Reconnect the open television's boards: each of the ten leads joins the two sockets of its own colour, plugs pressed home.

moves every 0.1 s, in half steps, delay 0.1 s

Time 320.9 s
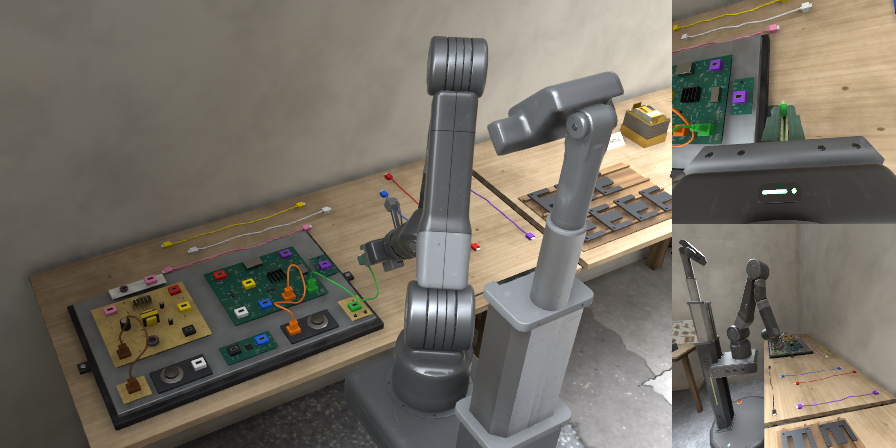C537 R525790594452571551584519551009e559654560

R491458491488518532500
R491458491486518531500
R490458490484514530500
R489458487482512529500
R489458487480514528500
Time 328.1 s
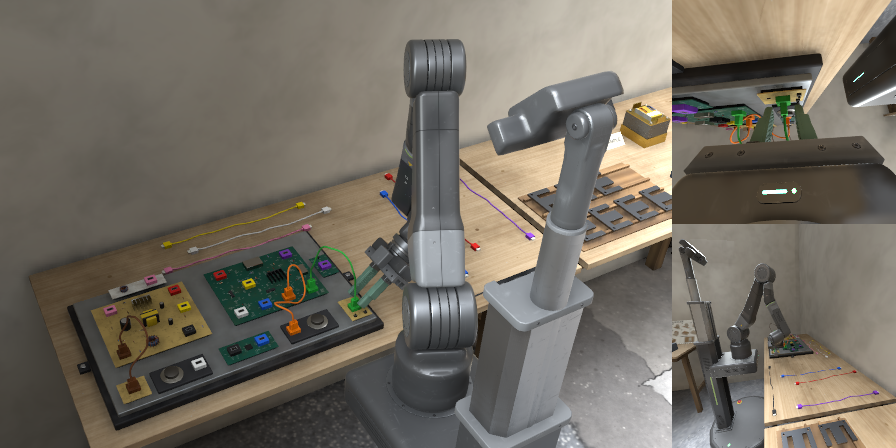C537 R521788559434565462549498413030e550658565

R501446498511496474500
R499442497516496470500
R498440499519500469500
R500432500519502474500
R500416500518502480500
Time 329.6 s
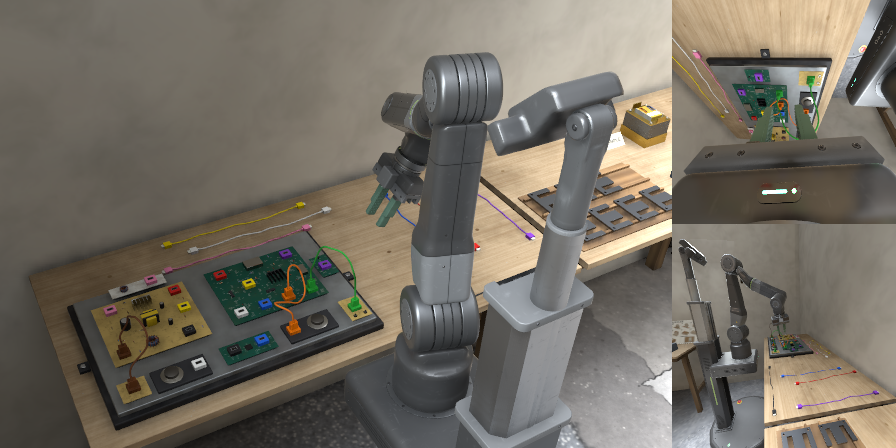C537 R531752581457590490552515416030e554640515

R540532596522486501500
R540530596525484500500
R542526595526482498500
R541522597528482499500
R541516597529482497500
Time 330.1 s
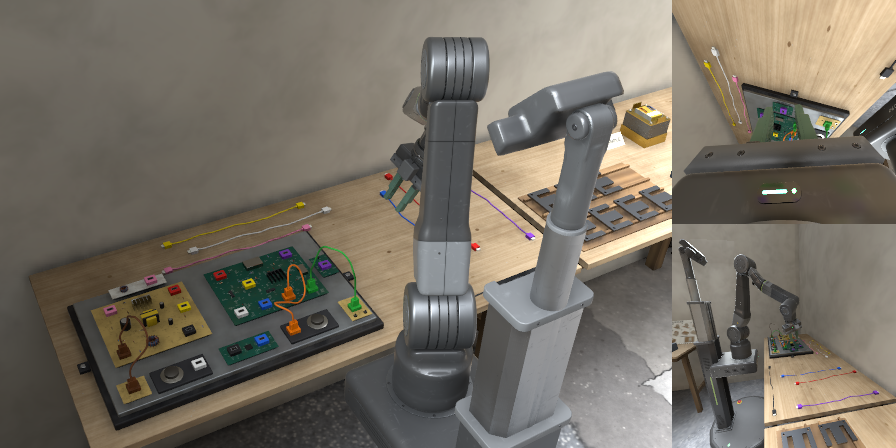C537 R542760608457590502563532429030e555645539

R541514597531480494500
R540512596533480493500
R539510593532478492500
R540508591530478491500
R537508592531480489500
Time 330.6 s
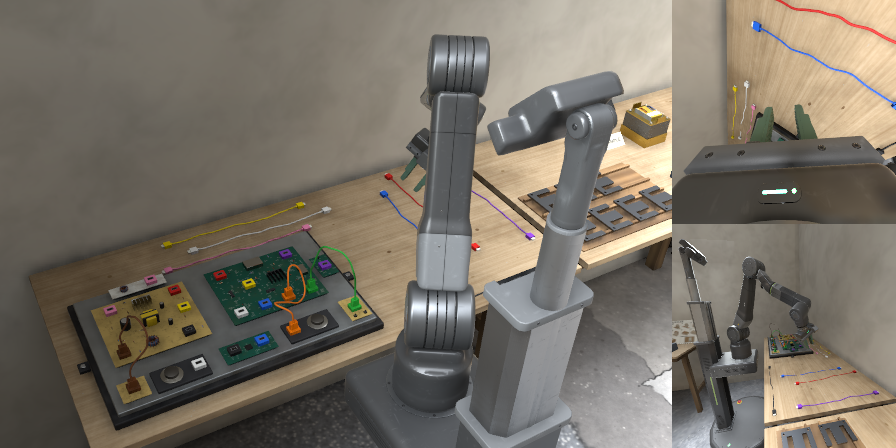C537 R553764635459589519576545453030e559651555

R538510590531480489500
R537510588529478488500
R537510588528480486500
R535512587529480484500
R536514585529480484500
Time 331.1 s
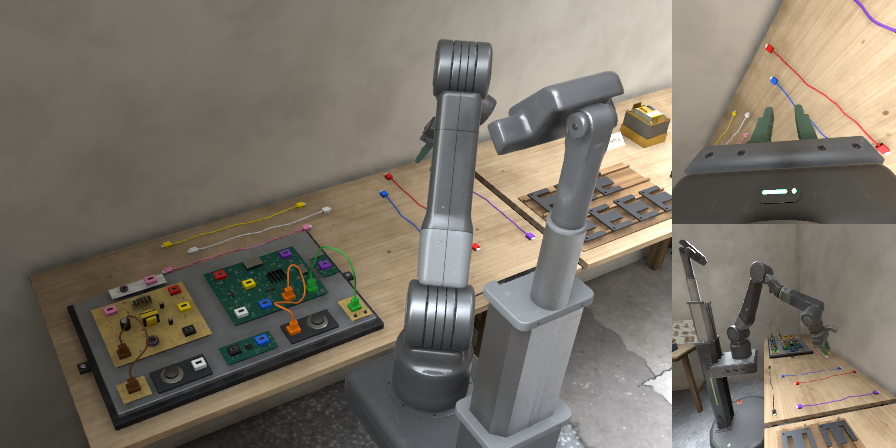C537 R564768660463586535588545483030e563660568

R536516585527480483500
R534518584527480483500
R535522582526478480500
R535528582525480479500
R534532581525480479500
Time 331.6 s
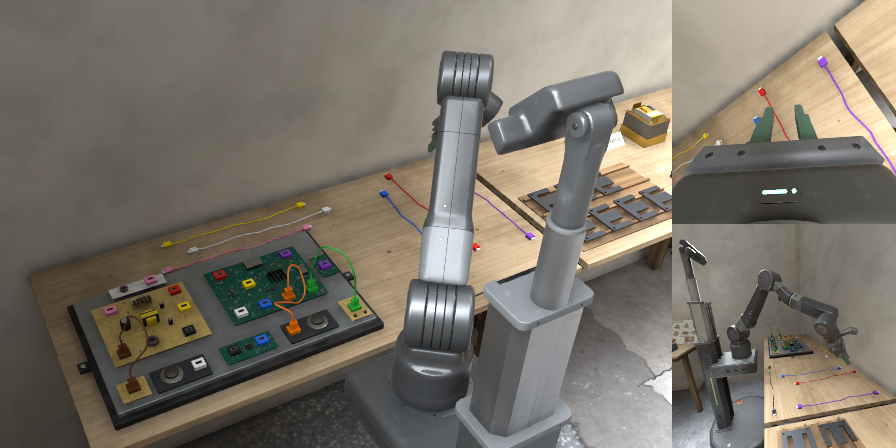C537 R574773684468581549595530511030e568672582

R531540578525480479500
R533548574523480478500
R529556565520482479500
R521562550516486483500
R513558532510490490500
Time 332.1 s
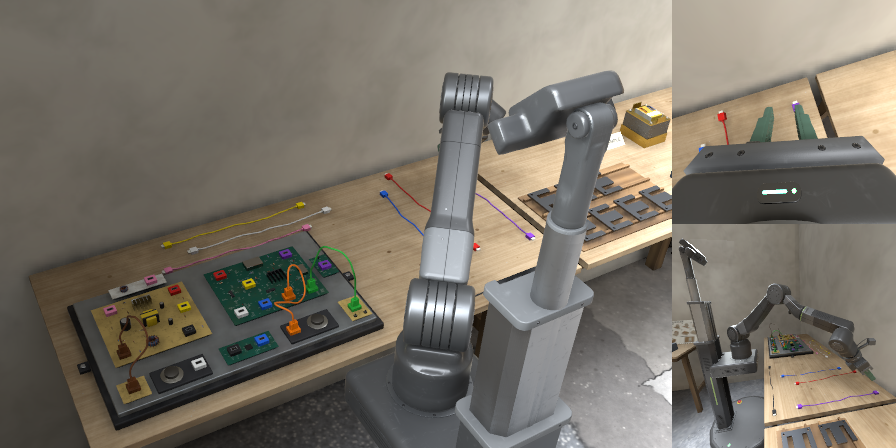C537 R583786706473576560594507533030e572691596

R506544514506496494500
R501526503
R498510499
R499500497500500500500
hold
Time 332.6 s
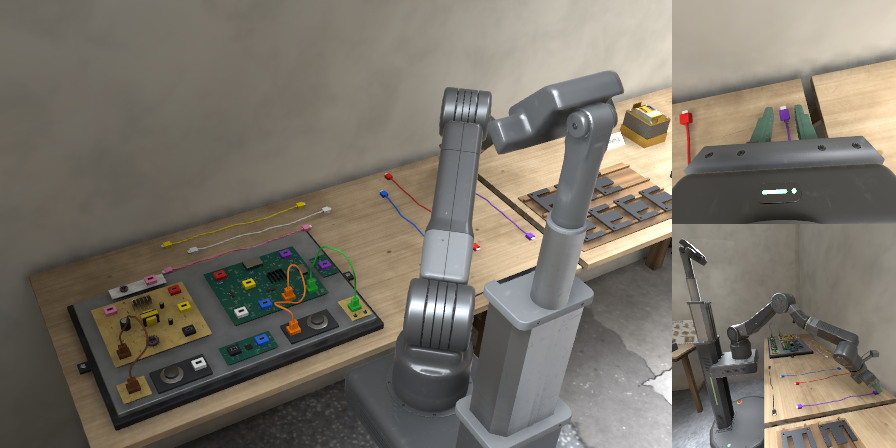C537 R585796711475574562593500538030e573700601

hold
hold
hold
R499496497
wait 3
R499508497
R499520497500502500500
R499522497
R496518498
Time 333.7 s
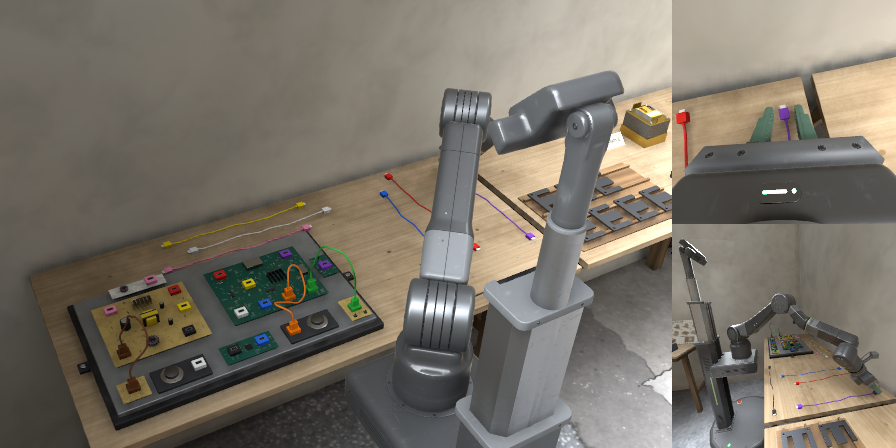C537 R585798710475575562593500537030e573701601

R499508497
hold
hold
R498498499502500501470
hold
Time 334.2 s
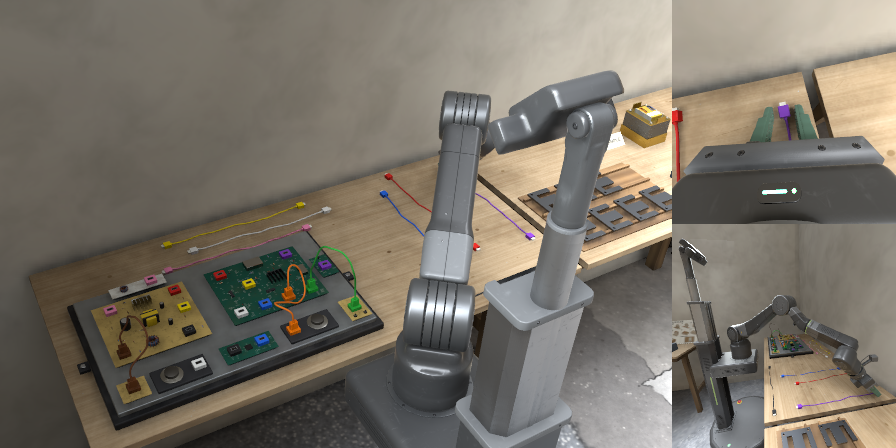C537 R585801710475575562593500537030e573703602

hold
hold
hold
hold
hold
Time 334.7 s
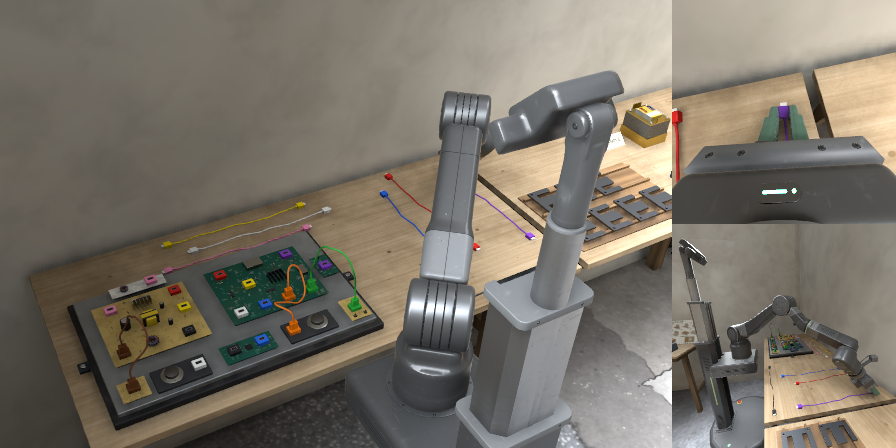C537 R585801710475574562593500537015e574703602

hold
R499480497
R498458495499498497500
R496432491499492493500
R490418488500486487500
R486404484500478482500
R482396479500474479500
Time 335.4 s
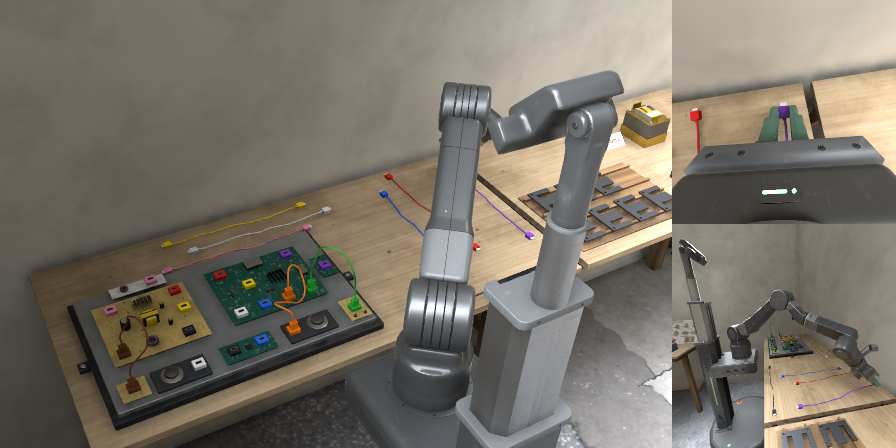C537 R584789709476576561591495542015e572695598

R481394476501474478500
R477396474501474478500
R473398470499472477500
R472398467500472475500
R470400463500474475500
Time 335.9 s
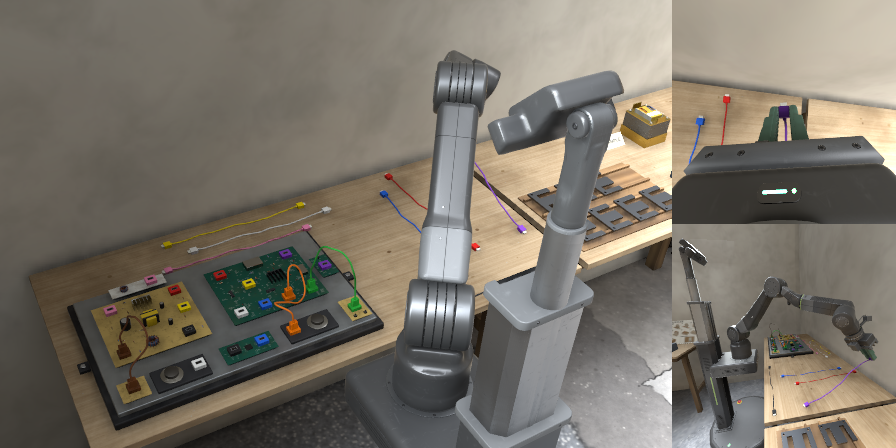C537 R579761703477581555574478563015e566678588

R466402462499476477500
R464404458497476476500
R461408454497474476500
R455414449497474476500
R450422444495474475500
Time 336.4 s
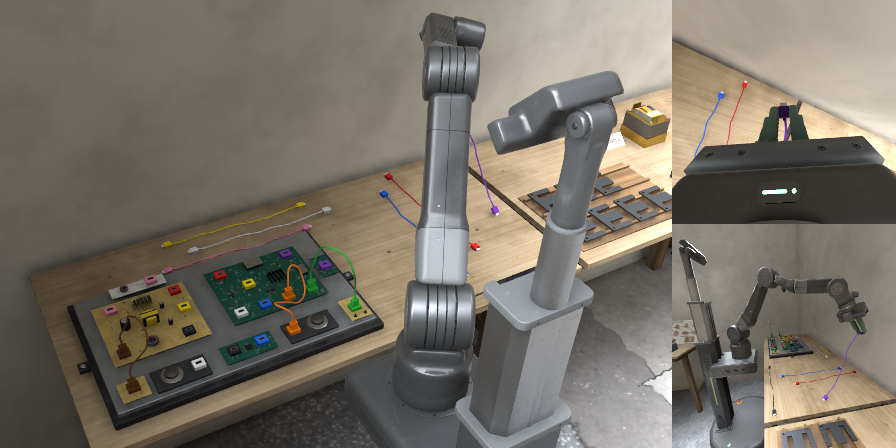C537 R569735692484586549550464579015e559665575

R445432437494474474500
R442444430491472475500
R438458429488472476500
R438472429487474477500
R438486429484474478500
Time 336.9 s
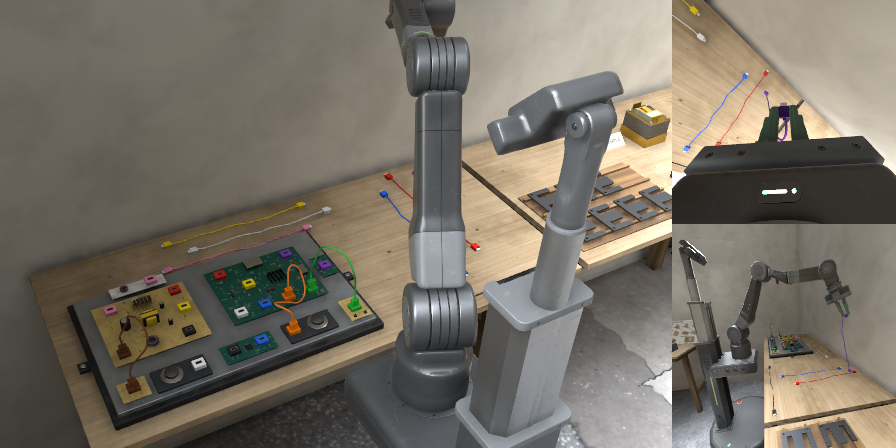C537 R554718675494591540519462590015e550654560

R440494430484474478500
R443502433483474477500
R446508435482474479500
R449518439482476479500
R451526442482476479500
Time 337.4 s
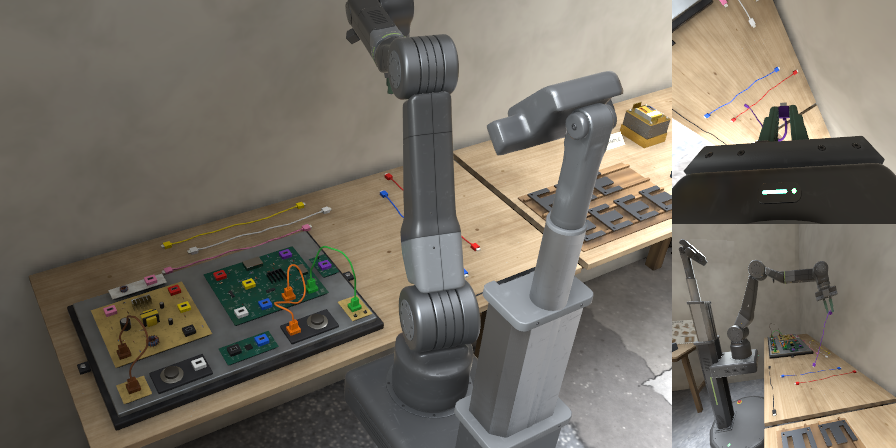C537 R539717657506596526488475596015e543650551

R457532445480478478500
R462538448480482478500
R462546448479496484500
R463552446481512490500
R469548447485524494500
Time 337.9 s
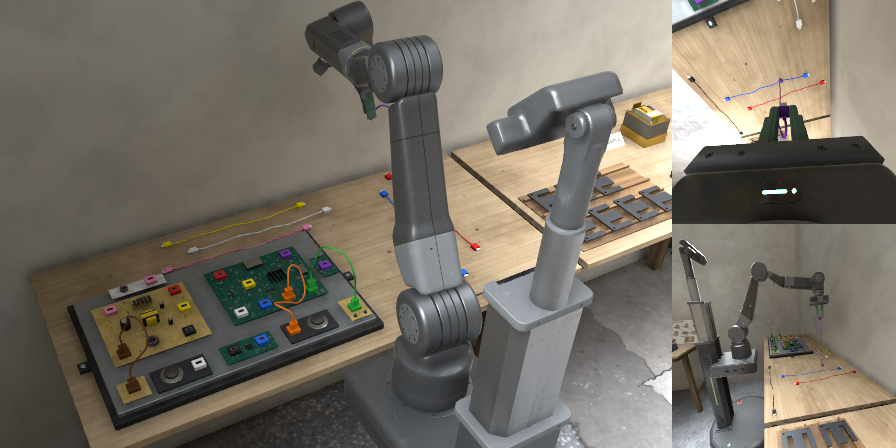C537 R527727643522597510470497595015e536651550

R473540449488532498500
R476534451489536499500
R477534449490538497500
R478532448490536497500
R476530447489536494500
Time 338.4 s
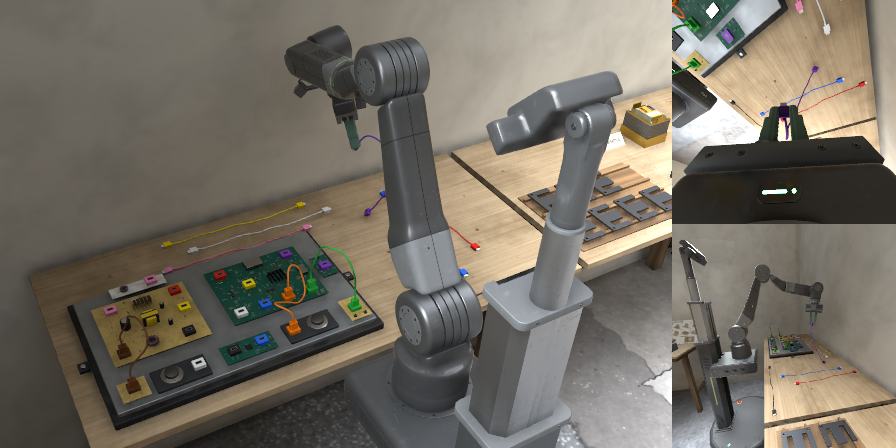C537 R519739629525596491500509600015e531653551

R478528448490536493500
R479528446490534490500
R480528444490534488500
R477528445490534485500
R479528446490534485500
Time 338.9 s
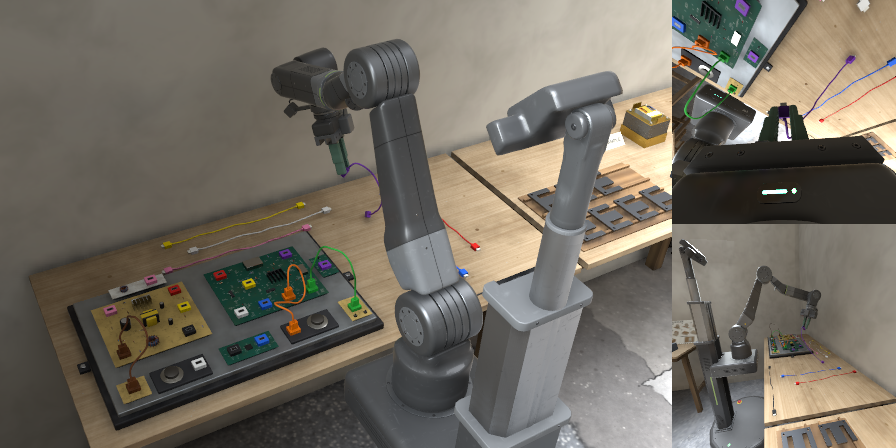C537 R513747615527593474533516593015e527654552

R480530448491532484500
R482532449490530481500
R482534452491530479500
R482534457492528477500
R485538460490528476500
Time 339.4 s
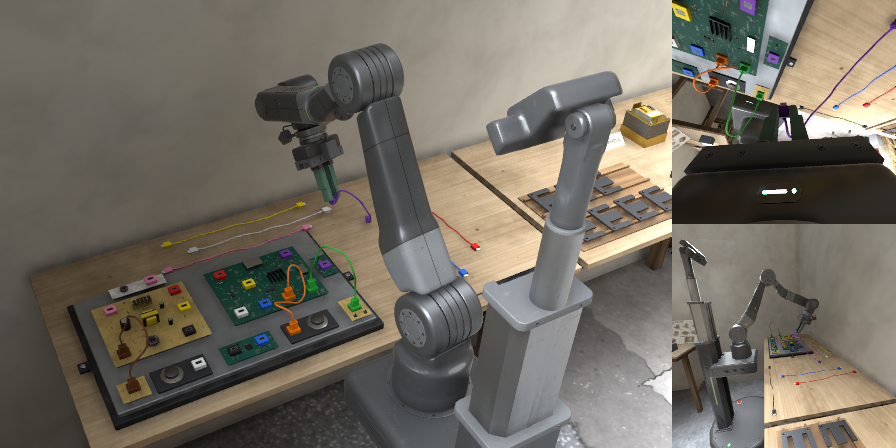C537 R507756601532584457562516577015e520658554

R487542466490528476500
R490544472491526475500
R492548477493526476500
R495554484493524478500
R498558490495518484500
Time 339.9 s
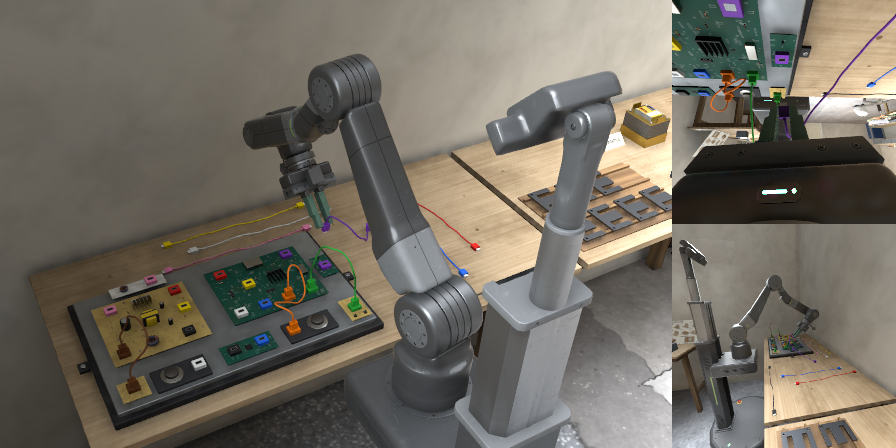C537 R503768593538572441582504557015e511667562

R500558496498510492500
R501548498
R501532498
R501514498
R501504498
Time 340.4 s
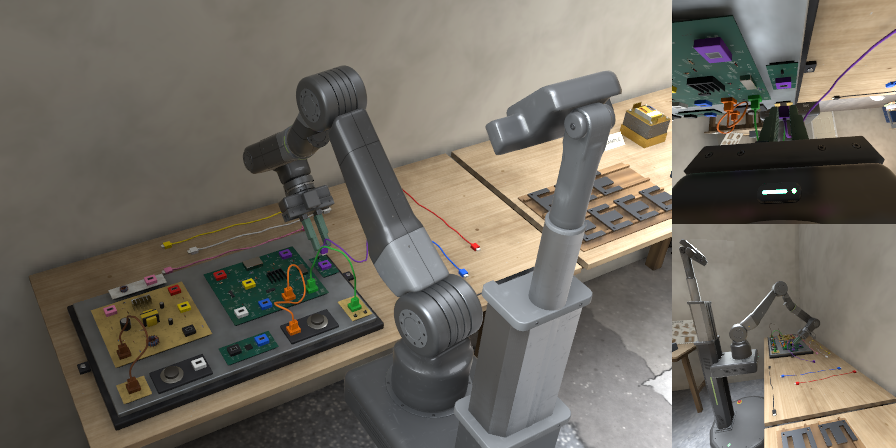C537 R503782592538567436587499550015e506676570

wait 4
R503498499
hold
R503500499
hold
hold
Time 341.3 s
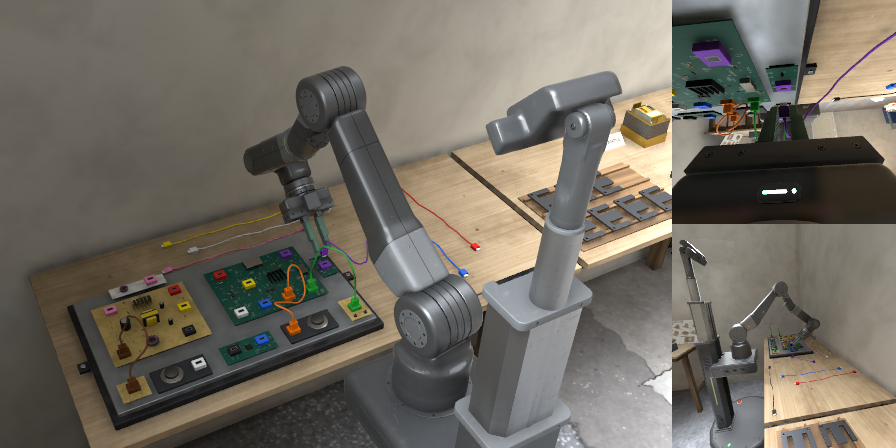C537 R503783592537567436587499550015e506676570

hold
R502510501
R504522502
R504526502
R503524499
R503520499
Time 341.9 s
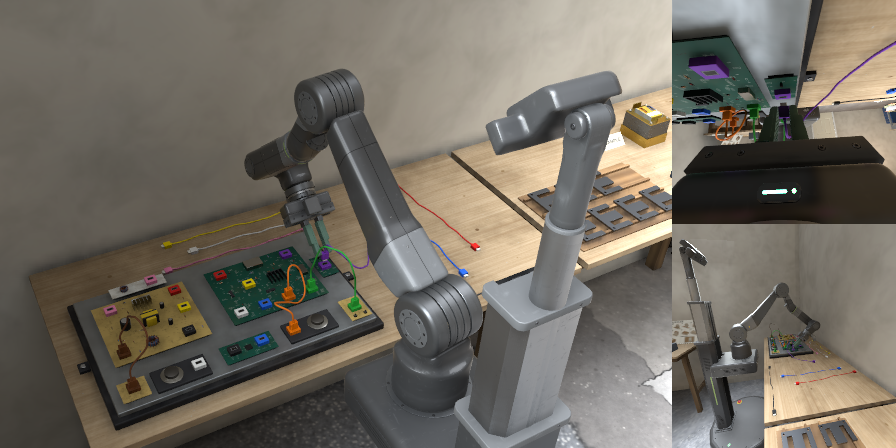C537 R504786592537567436587499550015e505679572

R501516498
R501518498
R503522499503500499500
hold
hold
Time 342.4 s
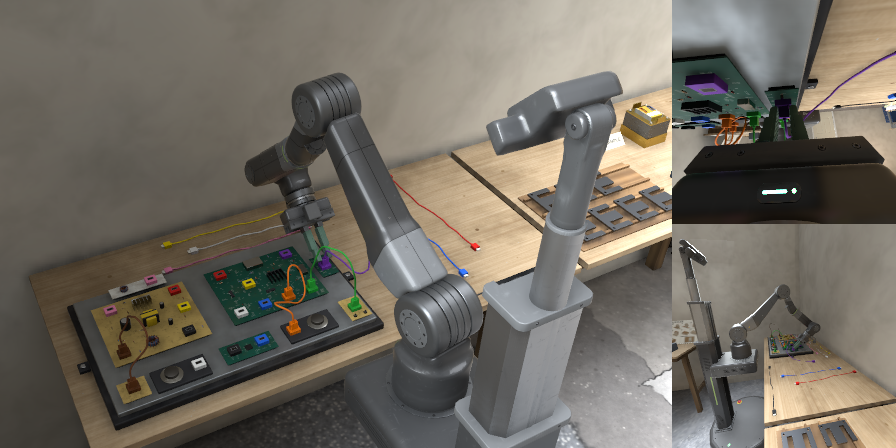C537 R504790592538566435587499550015e504681574

R501506498
R501498498
R503496499
hold
hold
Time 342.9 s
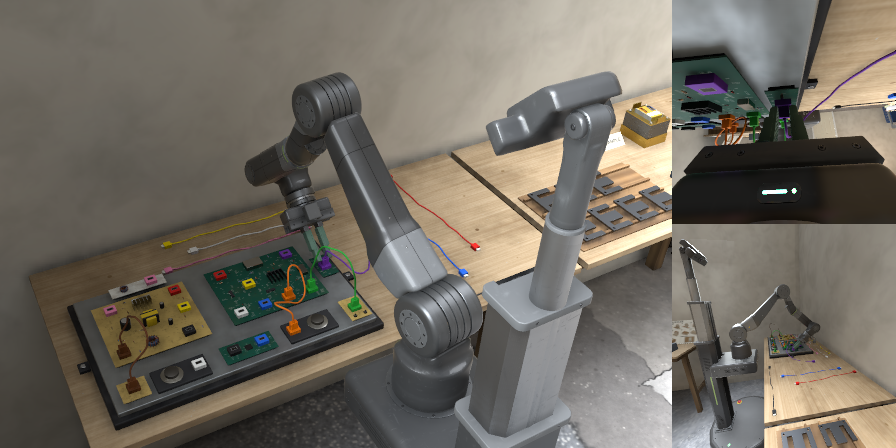C537 R504790592538567436587499550015e504681573

R503496499500500500515
hold
hold
hold
hold
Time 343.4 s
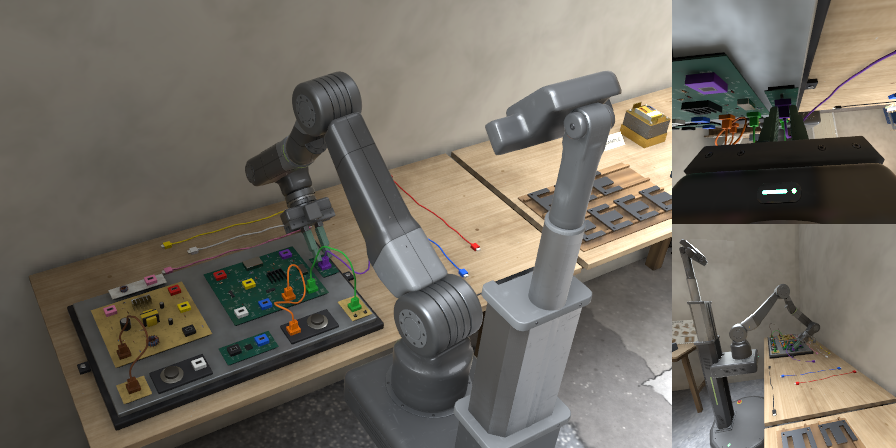C537 R504790592537567436587499549020e505680573

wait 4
R501498498
hold
hold
R500486500504500502500
R499464502511500506500
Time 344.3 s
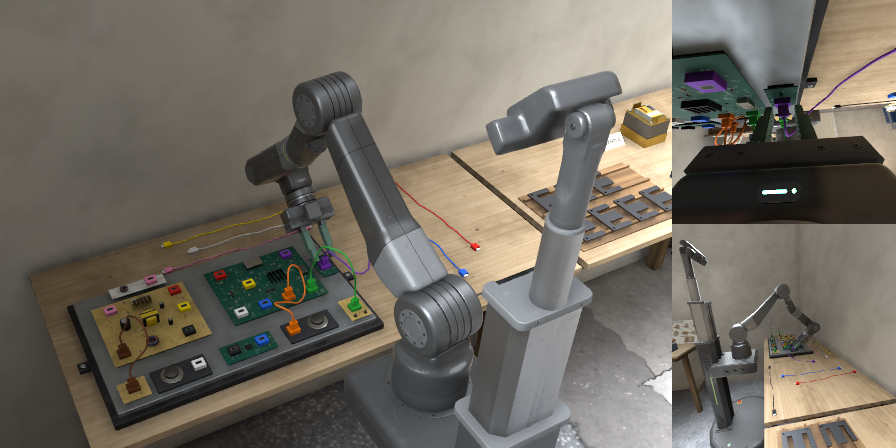C537 R504789592538567436587498549030e505680573

R500446500519500510500
R500438500528500515500
R500434500532500517500
R501432498533500520500
R501434498533498515500
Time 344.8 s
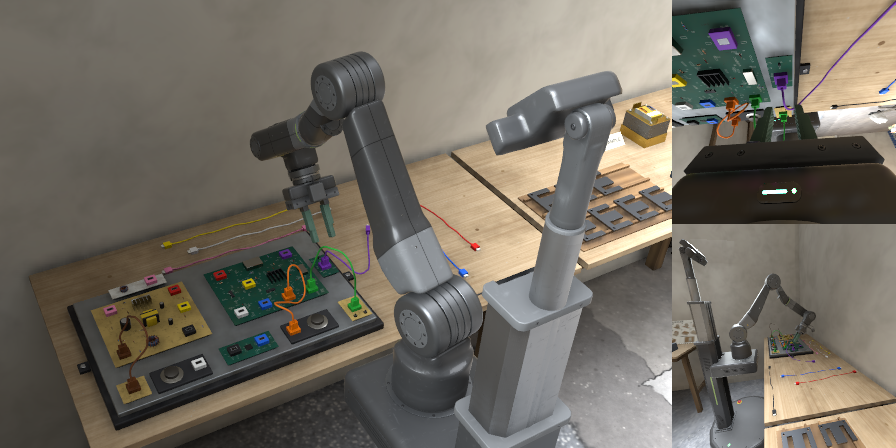C537 R503774593528584453587498549030e514664560

R501438498536498510500
R498442499538500505500
R501444498538500502500
R501446498538500502500
R501448498538500502500
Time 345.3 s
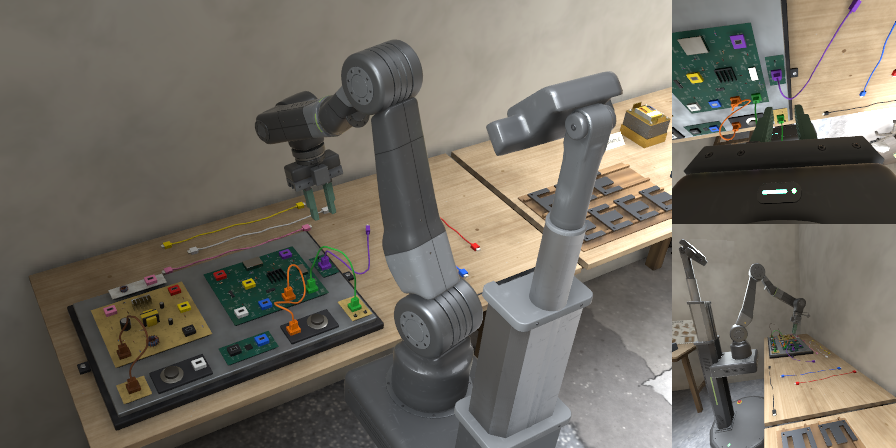C537 R503758592522596485587487548030e527649538

R502448501538500502500
R504448505537502506500
R507448508536504508500
R512448516536506510500
R516454525536510510500
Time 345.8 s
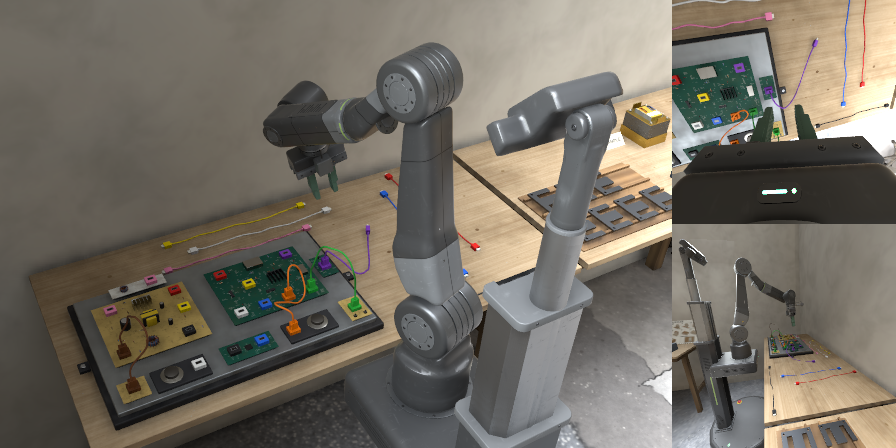C537 R504743594517597519589476539030e540642520

R524462536535512512500
R530472546533516511500
R534480555531518510500
R540486562531520510500
R543492568531520510500
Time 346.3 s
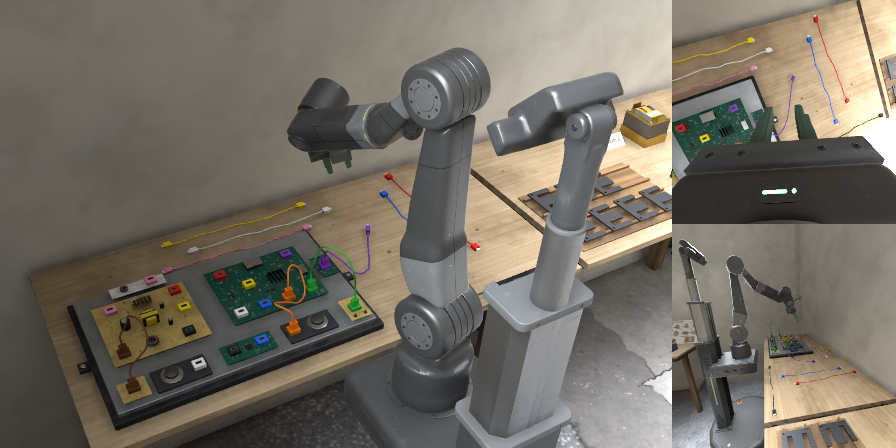C537 R512735606513588546596477518030e549640512

R547504573530520512500
R551516579526522514500
R552536580521520516500
R548558576517516516500
R538578561508512515500
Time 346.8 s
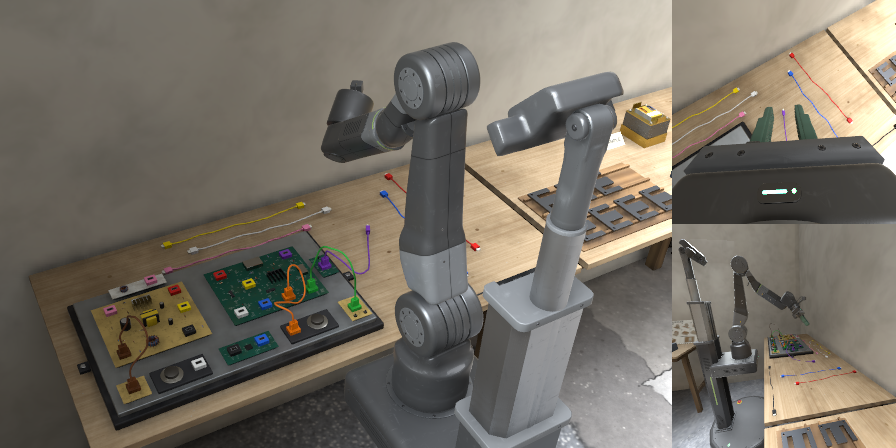C537 R525740627513577563599488495030e546641521

R528594542500508516500
R518602526497506510500
R509608509498504499500
R504610502498502495500
R501610498
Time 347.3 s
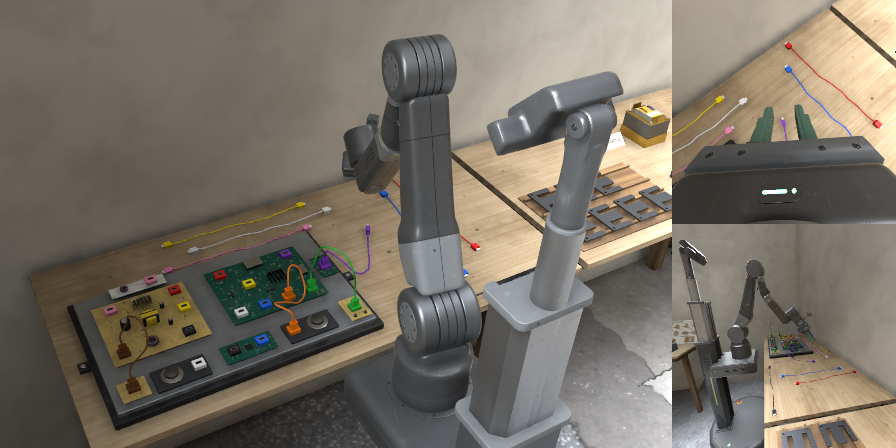C537 R530767635512577562599494488030e542648545

R501602498502500501500
R501592498503498506500
R498574499502496510500
R499552497500498509500
R499530497499498506500
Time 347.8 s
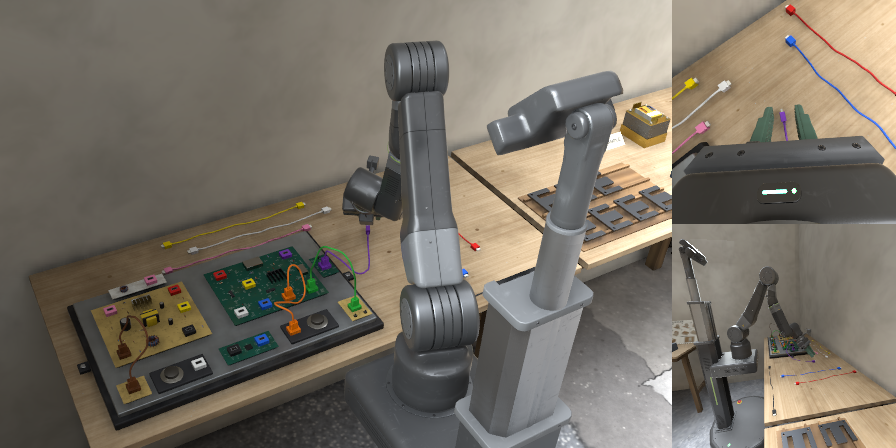C537 R530792635509577563599498489030e543661569

hold
hold
hold
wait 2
R498498499
hold
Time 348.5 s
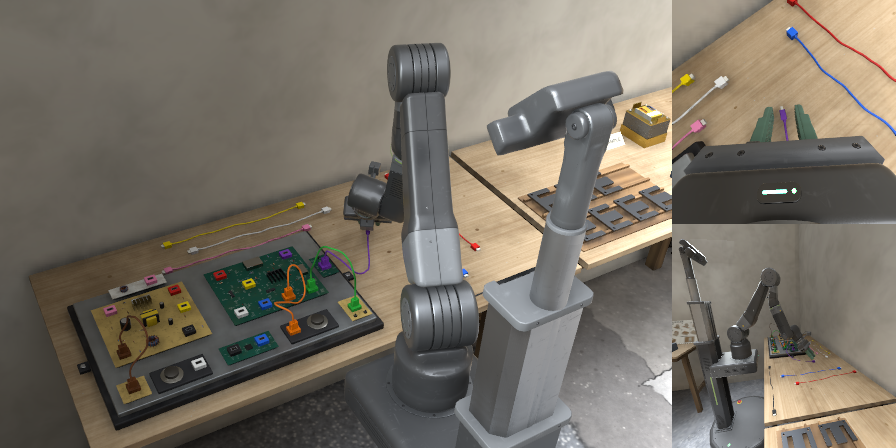C537 R530794635507578563599499490030e545663572

R499498497
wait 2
R499508497509508500500
R497516496517516498500
R497520496518518496500
R499518497517516498500
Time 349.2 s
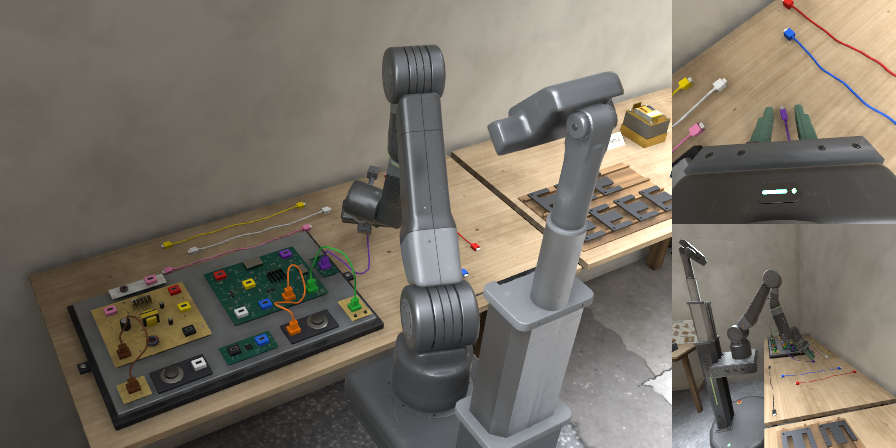C537 R530796635511574567599500484030e541666575

R501518498512510499500
R501516498
R501510498
R499502497
hold
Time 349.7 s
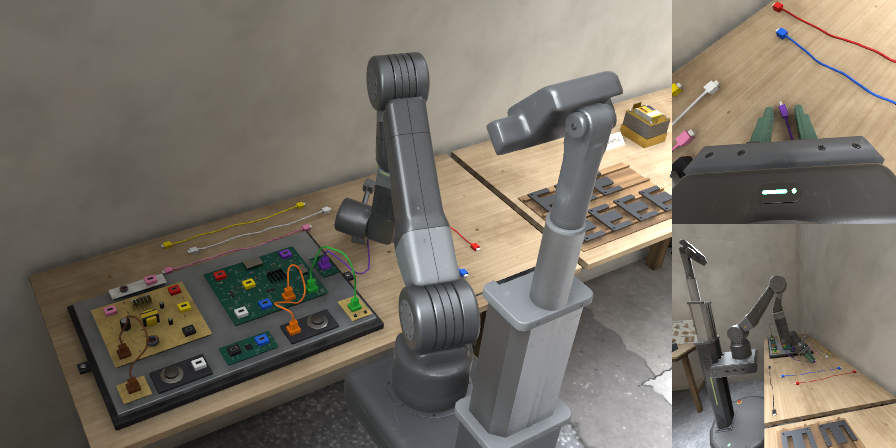C537 R530801635517568571597500476030e537672580

R499498497500502500470
hold
R501500498500500500500
hold
R501498498
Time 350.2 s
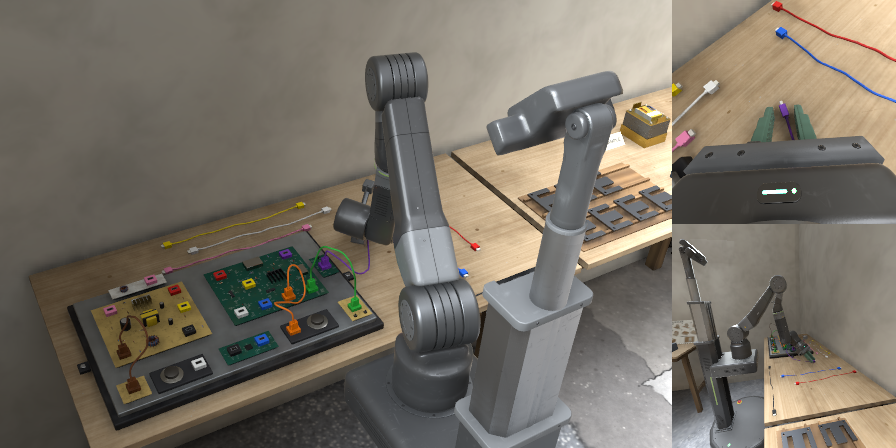C537 R529801635518568571597500476018e536672580

hold
hold
hold
R499480497
R497460496501500498500
R497434494499500497500
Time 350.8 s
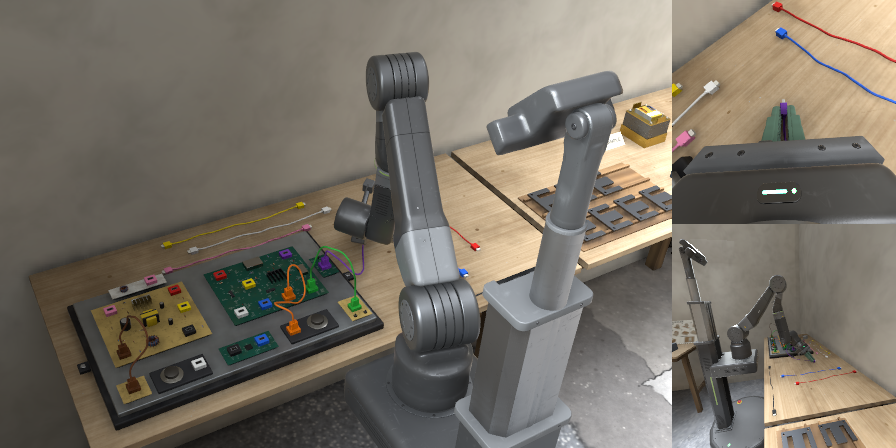C537 R529799635518568571597500476009e536671579

R497418494
R497414494494502494500
R498422495488504489500
R498444495481504490500
R501464498476504494500
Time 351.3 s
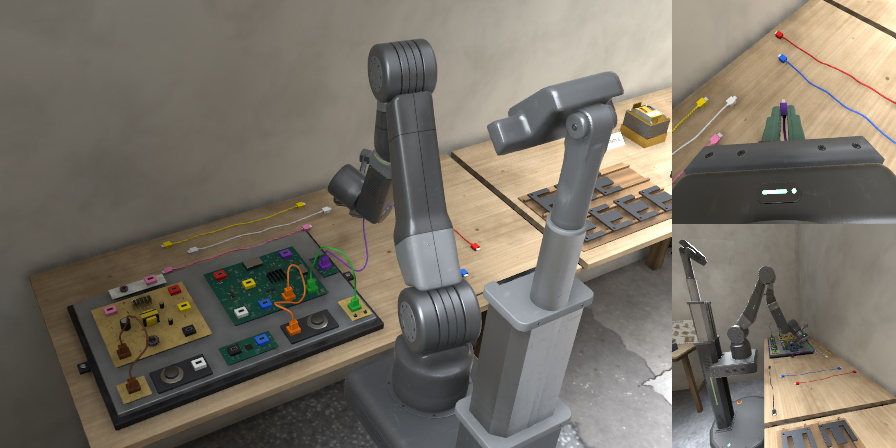C537 R529779634522571567597494475009e536657560

R501474498475504500500
R500478496475504509500
R501476494475506516500
R501470494480508525500
R498458495486510531500
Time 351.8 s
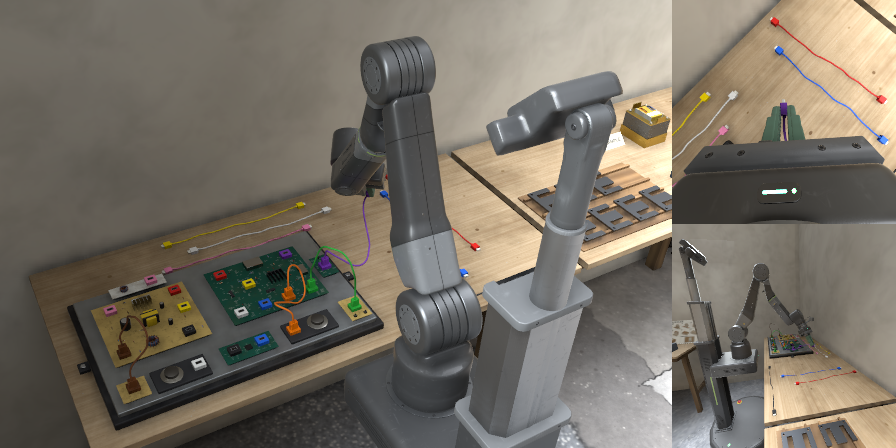C537 R528772633520585549596493473009e534651550

R493438492493514530500
R482422488498518529500
R459424483498518529500
R435438477494514528500
R416456471487510529500
